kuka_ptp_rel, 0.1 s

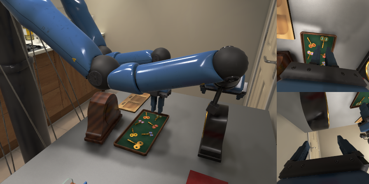R joints 17 44 63 51 -99 -74, 707 -225 213, 26 72 -64, -94 35 1, 94. L joints -33 29 77 3 -105 -83, 513 -81 55, -2 -5 -100, 89 -45 0, 20. Torso joints 717. Base. Camera 471 -820 493, -5 90 -44, 100 5 0

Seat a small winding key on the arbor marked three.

L: PTP_REL {A1 -0.20, A2 0.08, A3 -1.14, A4 -0.40, A5 0.71, A6 -0.19}
